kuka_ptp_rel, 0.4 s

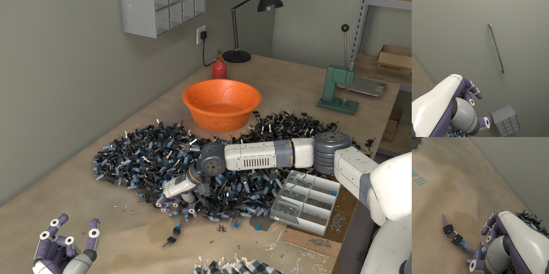R joints 72 52 -81 81 78 -46 4, 662 -287 48, 1 0 -100, 90 43 1, 18, tips 17 24 106, 17 70 107, 6 44 74, -10 40 66, -21 39 59. L joints 33 45 -18 124 37 -26 127, 562 148 423, 29 -90 33, -95 -31 0, 24, tips 15 -20 125, 15 -74 125, 6 -43 74, -10 -40 66, -21 -39 60. Torso joints 598. Base. Camera 142 476 908, 41 -74 -54, -87 -49 1

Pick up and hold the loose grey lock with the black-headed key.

R: PTP_REL {A1 0.32, A2 -0.06, A3 -3.13, A4 3.23, A5 -8.18, A6 1.18, A7 4.83}
R: GRIP(13.5)
R: SET_thumb({thumb_x 0.0, thumb_y 3.4, thumb_z 0.0})
R: SET_index({index_x 0.4, index_y -3.2, index_z 0.0})
R: SET_middle({middle_x -1.0, middle_y -0.1, middle_z -0.4})
R: SET_ring({ring_x 0.0, ring_y 0.9, ring_z -0.2})
L: PTP_REL {A1 0.14, A2 -0.01, A3 -0.03, A4 -0.02, A5 0.04, A6 -0.10, A7 0.02}
L: GRIP(24.0)
